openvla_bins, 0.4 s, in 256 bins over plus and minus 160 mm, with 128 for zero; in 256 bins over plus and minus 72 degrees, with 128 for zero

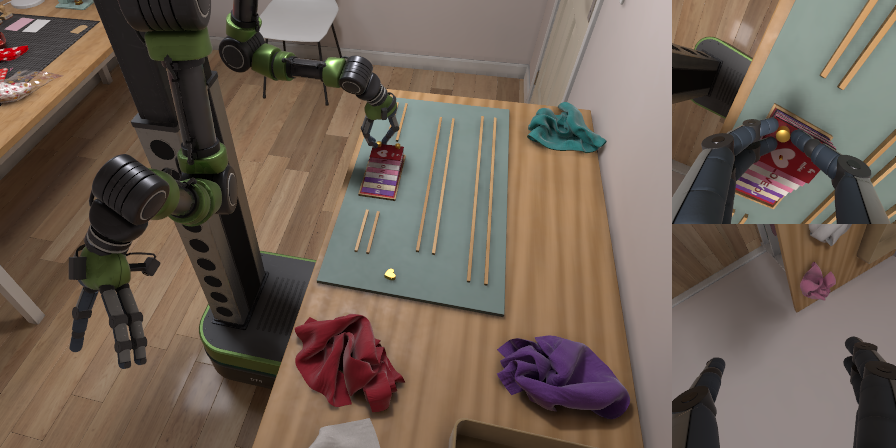R -334 178 705, 1 100 -2, 82 -2 -58, 126, tips 0 -75 146, 12 74 147, -12 74 147. L 127 -245 1444, 3 67 74, 98 -16 11, 13, tips 0 16 145, 12 -15 147, -12 -14 146. Base. Camera 985, -4 -67 -74

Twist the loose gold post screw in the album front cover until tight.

128 128 128 128 128 128 255 128 128 128 128 128 128 128 128 128 127 127 129 125 79 73 35 128 128 128 128 128 128 128 127 128 128 128 128
